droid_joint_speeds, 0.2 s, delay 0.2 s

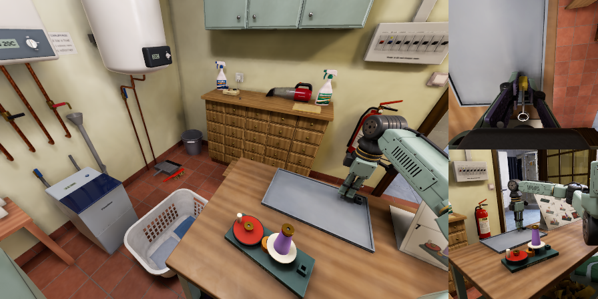R joints 51 98 -83 75 96 -99 -61, 813 -137 894, 0 0 -100, 100 -7 0, 16. Torso joints 605. Base. Camera 233 43 1353, 72 40 -57, 49 -87 0

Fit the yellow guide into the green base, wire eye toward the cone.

[-0.01, 0.10, 0.11, -0.05, 0.06, -0.14, 0.10, 0.92, 0.000, 0.000, 0.000, 0.00]
